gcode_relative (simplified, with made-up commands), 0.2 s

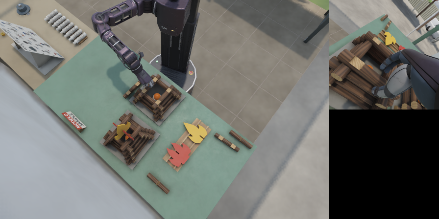R 493 6 174, -1 -1 -100, 35 94 -2, 41, tips 12 13 105, 20 66 105, 5 66 105, -8 34 55, -18 32 49. Base. Camera 939 285 1225, -29 -11 -95, -36 93 0

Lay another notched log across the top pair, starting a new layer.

G91 G1 X3.9 Y-47.4 Z0.9 A0.0 B-0.1 C-0.5 S40.6
M100 (ring) 0.0 -1.1 -0.1
M100 (little) -0.4 0.7 0.9
